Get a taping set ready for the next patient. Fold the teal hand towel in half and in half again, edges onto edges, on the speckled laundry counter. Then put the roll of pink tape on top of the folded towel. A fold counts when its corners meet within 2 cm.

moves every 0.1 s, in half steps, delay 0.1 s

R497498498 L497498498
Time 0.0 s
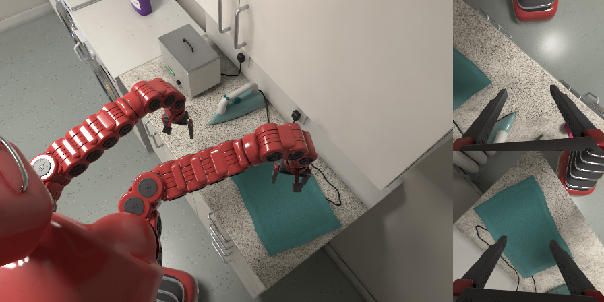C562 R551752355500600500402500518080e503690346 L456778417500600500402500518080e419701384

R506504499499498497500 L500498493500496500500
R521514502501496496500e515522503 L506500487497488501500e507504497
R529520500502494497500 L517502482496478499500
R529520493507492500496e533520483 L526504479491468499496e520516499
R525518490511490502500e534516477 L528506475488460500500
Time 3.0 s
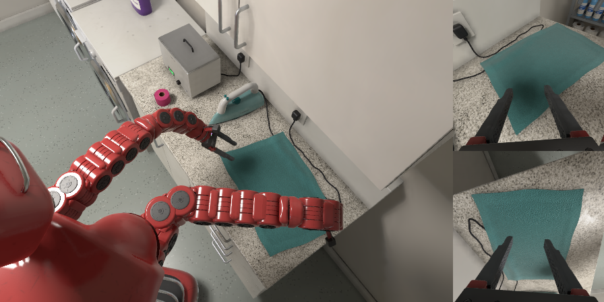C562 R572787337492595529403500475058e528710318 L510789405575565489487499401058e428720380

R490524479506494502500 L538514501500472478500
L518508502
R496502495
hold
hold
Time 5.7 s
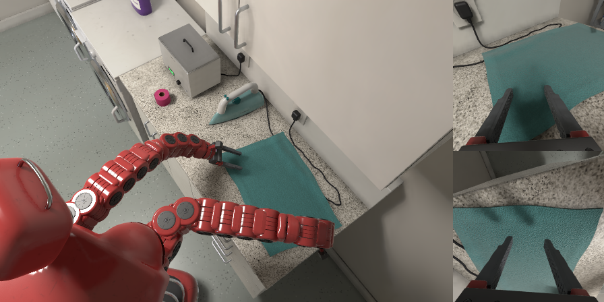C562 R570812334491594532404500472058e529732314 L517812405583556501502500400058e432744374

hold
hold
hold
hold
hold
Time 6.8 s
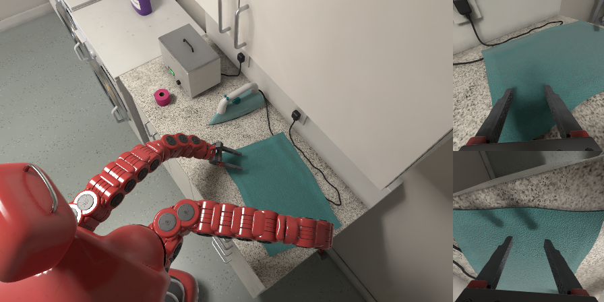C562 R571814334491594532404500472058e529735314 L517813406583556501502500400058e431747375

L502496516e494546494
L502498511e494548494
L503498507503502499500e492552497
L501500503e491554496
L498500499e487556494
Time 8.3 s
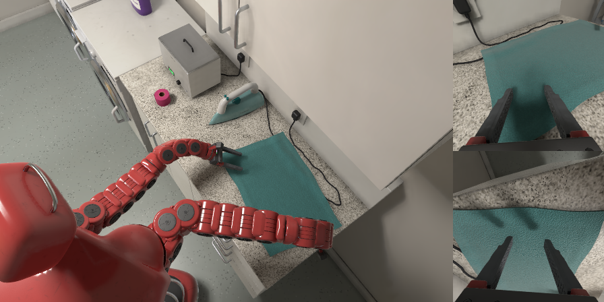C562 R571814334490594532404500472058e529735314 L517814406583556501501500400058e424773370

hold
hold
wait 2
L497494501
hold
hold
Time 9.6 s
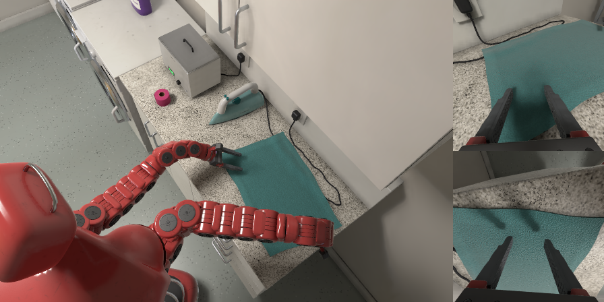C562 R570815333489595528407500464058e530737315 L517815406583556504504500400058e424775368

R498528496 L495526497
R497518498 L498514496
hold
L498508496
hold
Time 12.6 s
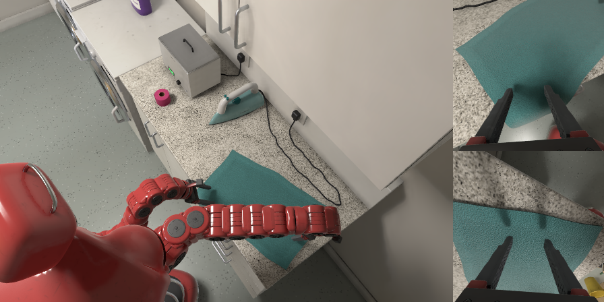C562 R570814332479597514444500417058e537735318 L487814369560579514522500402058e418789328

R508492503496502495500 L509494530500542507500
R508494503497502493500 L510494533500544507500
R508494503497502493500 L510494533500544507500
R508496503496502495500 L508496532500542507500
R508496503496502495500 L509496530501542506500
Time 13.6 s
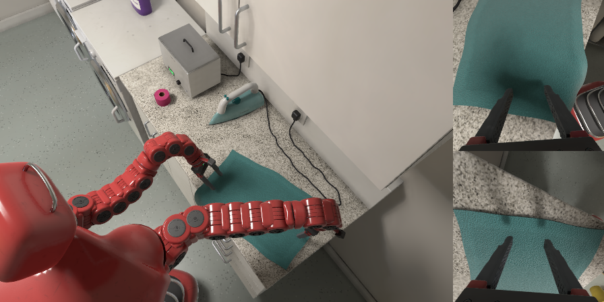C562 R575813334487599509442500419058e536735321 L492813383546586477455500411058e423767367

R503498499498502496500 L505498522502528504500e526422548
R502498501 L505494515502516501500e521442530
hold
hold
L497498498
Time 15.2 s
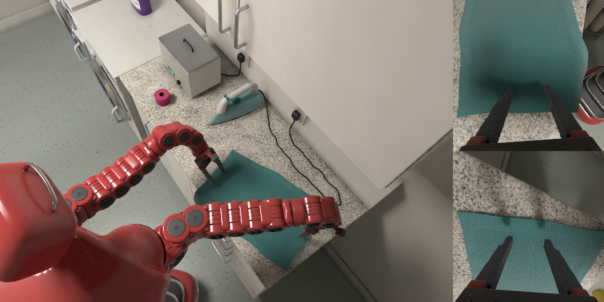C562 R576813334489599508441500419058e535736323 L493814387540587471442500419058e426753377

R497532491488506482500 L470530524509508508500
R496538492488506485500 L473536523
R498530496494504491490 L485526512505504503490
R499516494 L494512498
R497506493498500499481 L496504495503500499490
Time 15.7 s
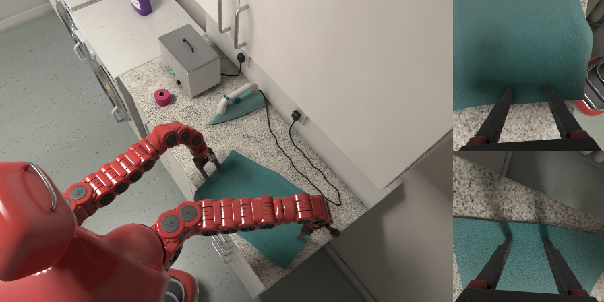C562 R576820333497600503438500421058e530741326 L490820391536589473438500421058e427751378

R493502493 L494502494502500501490
R493502496500500500490 L493504493500500500490
R492502495500500500490 L494504491499500502490
R493502493500500500490 L493504493500500500490
R493502493500500500490 L494504491500500500490
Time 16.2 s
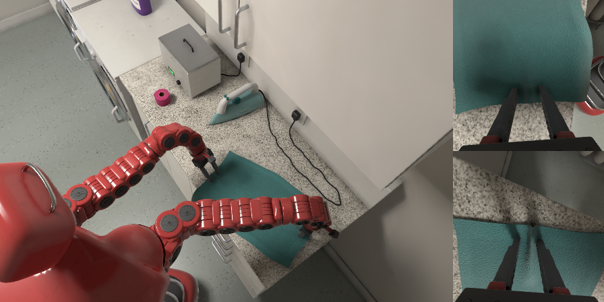C562 R576820332498600502438501421029e529742326 L489820390536590474439501421038e426754377

R493502493499500502490 L493504493500500500490
R493502493499500502490 L494504491499500502490
R493502493499500502493e502494501 L493504493501500503491
R493500493500500500495e497496501 L493504493502500501491
R492500495e496496499 L494502494500500500495
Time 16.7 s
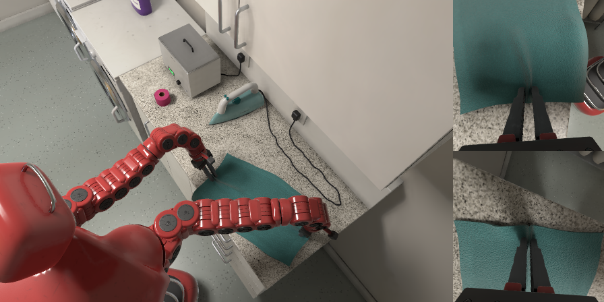C562 R575821331498600502438500421005e528742326 L488820389536590473438501421010e425757376

L494500494
R495496497
R497494498499500502490 L496496495
R497492498 L498494496
R497488498 L498490496500500500490
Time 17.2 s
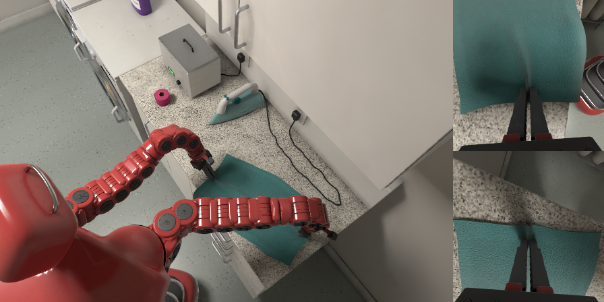C562 R574820331498600502438500421004e527741326 L488820389536590474438501421005e425759375

R497482498 L497484498
R497474498 L497474498
R497468498 L498468499
R497474498 L499474497
hold
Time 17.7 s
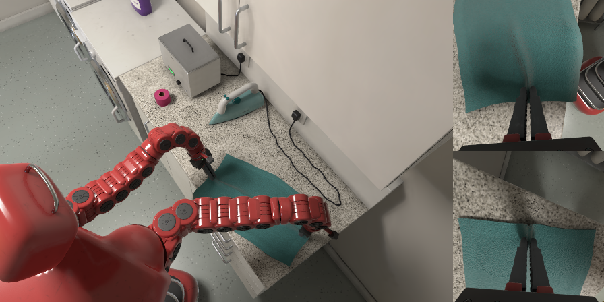C562 R574816331497600502438500421004e527739326 L488816388536590474438502421004e424758375

R498494499
hold
hold
L497496498
hold
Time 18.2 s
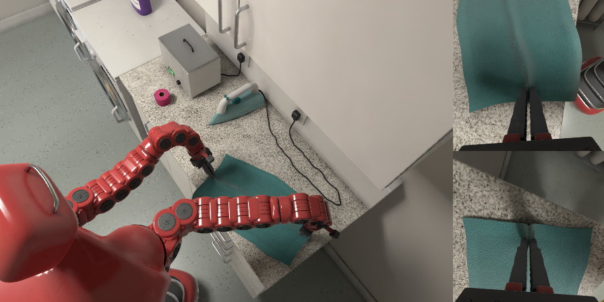C562 R574815331497600502438500421004e527738326 L488814388536590473438501421004e425757375

hold
hold
hold
hold
R498494499 L498494499
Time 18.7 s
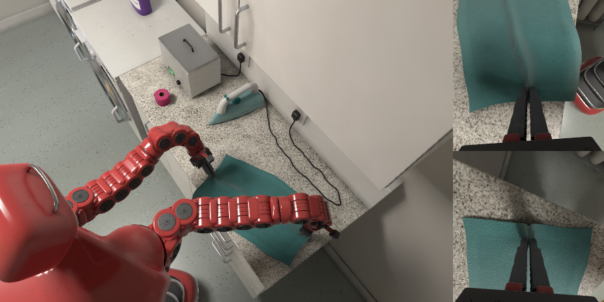C562 R574815331497600502438500421004e527738326 L488814388536590473438501421004e425757375

R499478502501500498500 L499480502
R501458510502498497500 L498460506504498498500e493468510
R505436529506496494500 L500436522509494494500e484454513
R509422549511492490500 L503422540515492488500e476448515
R514422569516490487500 L505422558520490484500e469450511
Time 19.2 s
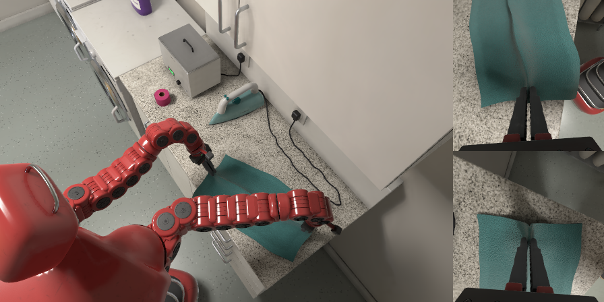C562 R575807334500600504440503420004e526735327 L488807391538590477440505420004e423753376

R520428583520488484500 L507430567526488482500e466458509
R525436593521486483500 L509440573530486479500e470478502
R526442596521486483500 L510446576530486479500
R526450599523486484500e503490521 L512452580530486479500e490504501
R526456603524486485500e506494520 L511456581532486480500e493514493
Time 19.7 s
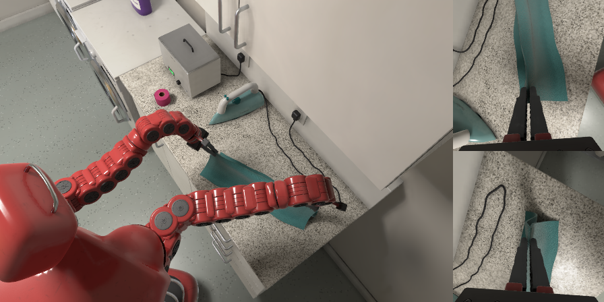C562 R581792354510598519449522416004e525727332 L491792407551586500450530419004e417745378

R527462601524486485500 L511462581532486480500
R523464599524486485500 L511468579531486482500
R522468586519490486500e513504516 L507474569525488488500e501512496
R514478566514492490500e514518512 L505480551521492490500e499506502
R501492527511496495500e504528501 L496490517e499518490
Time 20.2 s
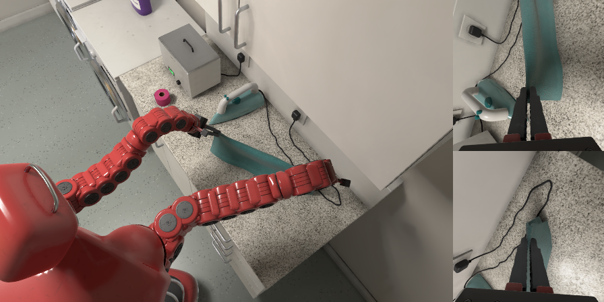C562 R587784377517592535461539417004e527724337 L493785425560577523463552423004e416747377

R487500487507498500500e493528486 L486500481e501534469
R472514451e480540472 L474514449e502530475
R463528433501500503500e478552461 L466526432e514566421
R462538427499498504500 L462536427500502500500e524574408
R465546426499498509500 L462550427
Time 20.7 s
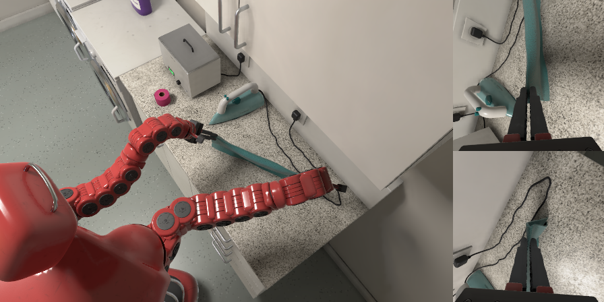C562 R583787371518590539462543418004e524732333 L489787418562574526464556425004e416754369

R475544440e497558443 L469548439
R480536454502500501500e507580423 L476542453
R479534462e510588408 L479536462
R471542460e508578405 L479542460
R470554451e506574399 L474550452499502502500
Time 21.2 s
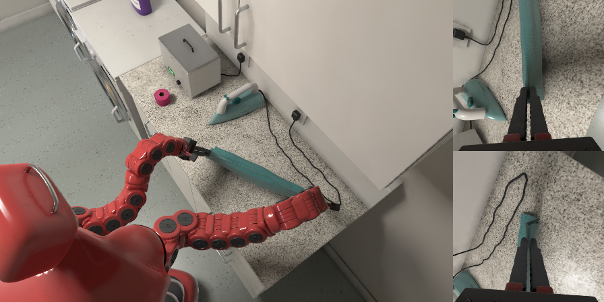C562 R578797359516591538461541417004e523747318 L483798407562575525464555425004e421768351

R469562446502500504500e503570401 L471560445
R470568444504500505500e503570404 L471566445
R471564450e501564419 L475562450
R475556457e498560434 L478556457
R482538469503500502500e501544458 L484540470
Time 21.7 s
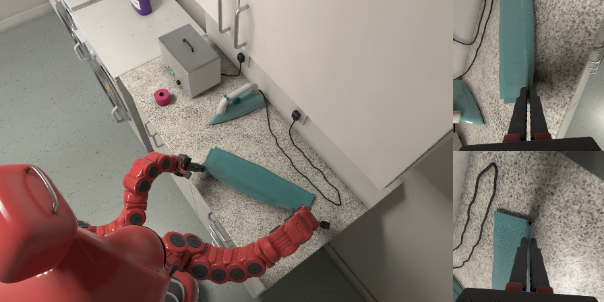C562 R571812348514591539461541418004e523763296 L477812395561575524463555425004e420778337

R490520482 L489522483
hold
hold
R497496501
hold
hold
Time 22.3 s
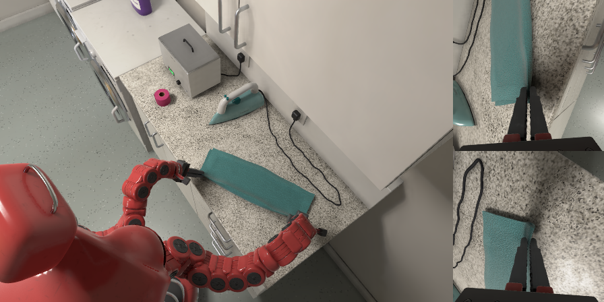C562 R570816345513591540460542418004e522768290 L476816392561575524462554425004e419782332

R498496499 L498496499
R497496501
L498496499
R497496501
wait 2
R498494499500500500530 L497494498500502500530
R497490498 L497490498
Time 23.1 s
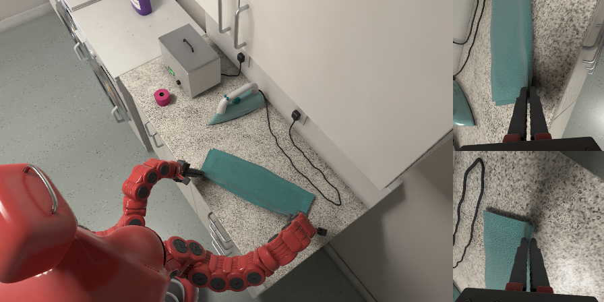C562 R570816345513591540460542418004e523768290 L476816392561575524462554425004e419782332

R498488496 L496488499
R496484495 L493486496
R495474489 L486476493
R494458484 L478464490
R493438478 L472444489e509464487
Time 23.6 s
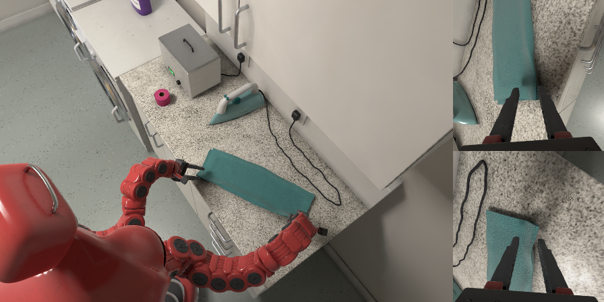C562 R569812344513591540460542418034e523767290 L474812392561575524462554425034e419780332

R492428480 L473436487e516448487
R494444487 L479450491500500500500e514456490
hold
R498492499
hold
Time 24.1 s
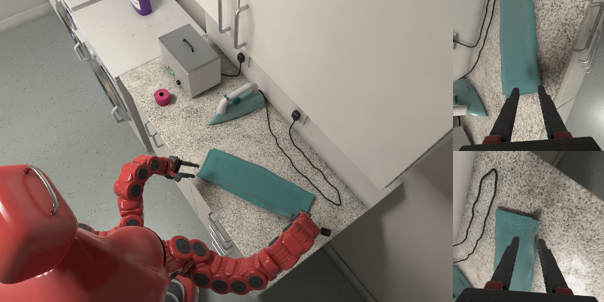C562 R569801341513591540460542418034e524760287 L470803390561575524462555425034e422772330

L497498498
R497496498
hold
L497498498
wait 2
R491492506501506503500 L490490512501502506500
R485486516500514507500 L482482531501506513500
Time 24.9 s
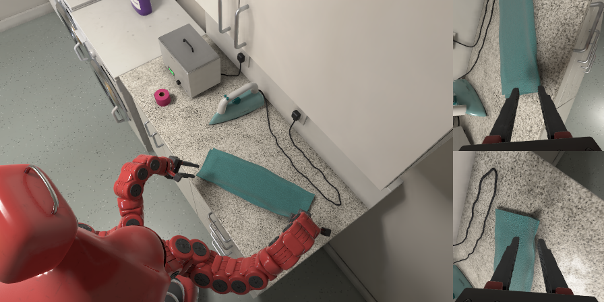C562 R568801341513591540460542418034e524760287 L470803390561575524462555425034e422772330

R474480528498524513500 L470474557503512524500
R467480536499530516533 L461472575505516529540e493446598
R463484542501534517500 L451474582507518533540e485436600
R463488542503536517536e499500528 L451472582509518534540e473436599
R464488541506536516500 L452474581513520535527e469444595
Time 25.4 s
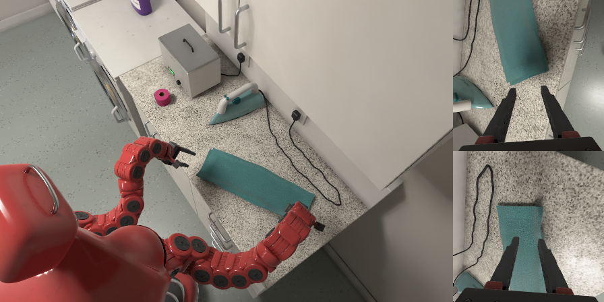C562 R563798348511592538442537427041e524757292 L464799403549585521446548431052e420764347

R463486538508536517500 L455476580514520533500
R465486539508534520500 L455476580517520533500
R465486539508534520500 L455478580516520530500
R465486539507534519500 L457478577518522526500e462458568
R464486536507534519500 L455478576521522526500e463458557
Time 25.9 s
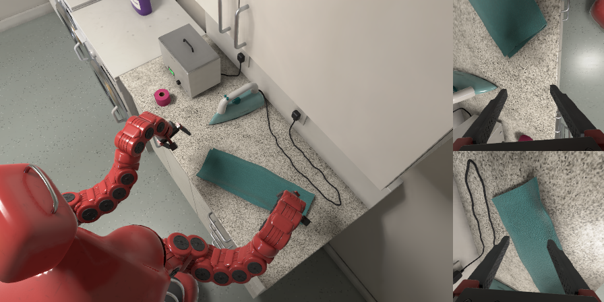C562 R556796358509591539420530449070e523757297 L454794422527593525424536446079e413752367

R464486536507532519500 L457480572523524527500e470462542
R465486535508532517500e499504523 L459480574524522525500e476468537
R467488536509532515500 L460478572525524524500
R467490536512532515500 L460480572527524520500
R467490536513534513500 L461480570527524520500e483494515
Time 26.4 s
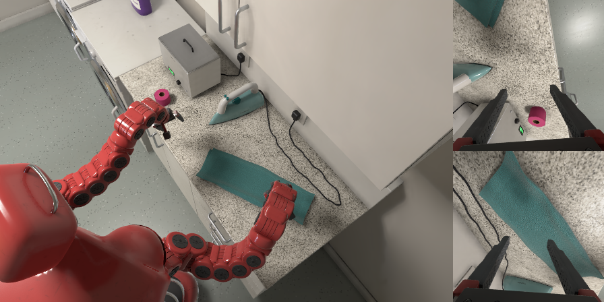C562 R548794367508590542406520474070e522756301 L444790439512592537410526466079e406744377

R467490536514534512500 L462482568528524519500e482502512
R470490535515532510500 L464482570530524517500e483512508
R470490535515532510500 L462484568531526515500e478522507
R469492532515532510500e487514508 L463484567530526513500e483534503
R469492532516532508500e486516510 L462486566530526513500e482538505
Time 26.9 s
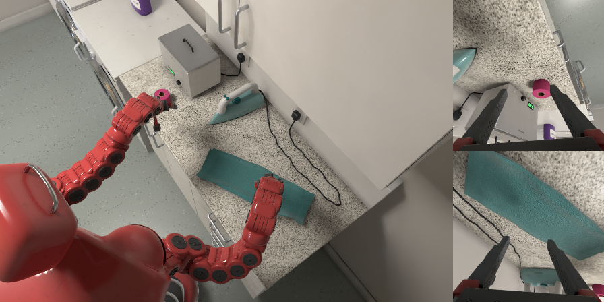C562 R541792375512586549401513501070e519758302 L435786456508584554402516489079e402744380

R469492532516532505500e485520512 L464486565531526511500e478540505
R470494531516532505500 L462486566531526511500e476544503
R469496532516532505500 L462488566533526508500e466546504
R472498532516532505500 L463490564533526508500
R472502532516530505500 L465498561533526505500
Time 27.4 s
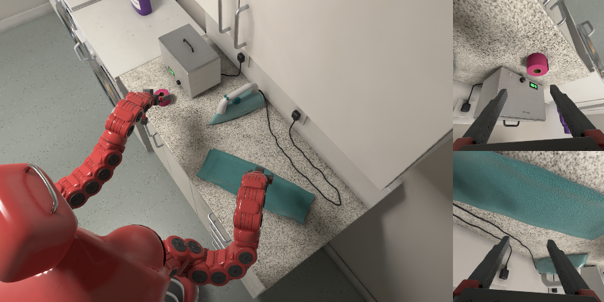C562 R535792383521581554404506528070e515761304 L427784472514570570401507513079e396753381

R474508528515526503500e474522518 L469504554529524503500
R482508517511518502500e480522516 L479502536521516502500
R491504506e491514511
Re496506507 Le495502504
hold
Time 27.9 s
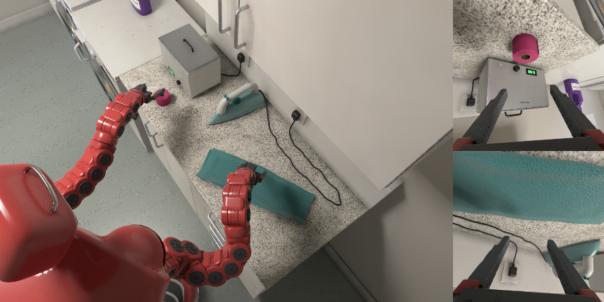C562 R530793389529577557411500546070e511764306 L421785482523557579404500528079e387759384

hold
hold
hold
hold
L501498498
hold
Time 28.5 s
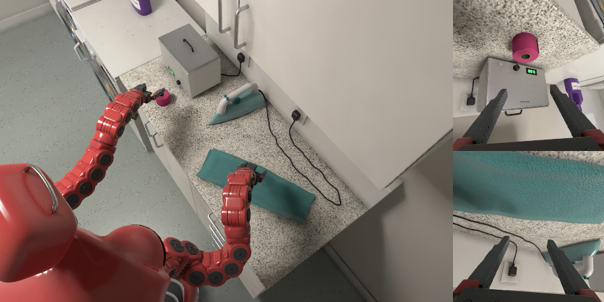C562 R530793389529577557411500545070e511765306 L421784482523557579404500528079e387759383

hold
L499496497
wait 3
R499502497 L498502499
R498514496e499518504 L498514499e495516504
R498532496e499536504 L498532499e495534504
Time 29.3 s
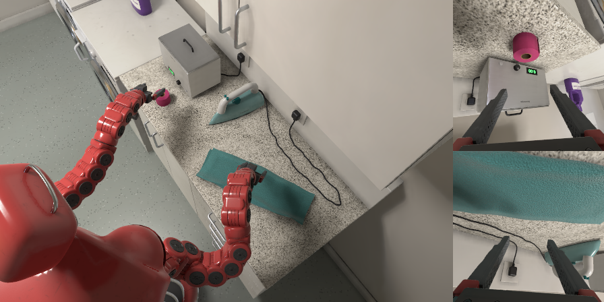C562 R530793389529577557411500545070e511765306 L422785483523556579404500528079e387759383

R498548499e499554504 L498550499e498552503
R498556499e497560505 L498558499e498558503
R498560499e496560502 L498560496e499560502
R497554498e498556503 L498554496e499556502
R498540499e501548506 L497542498e498548503
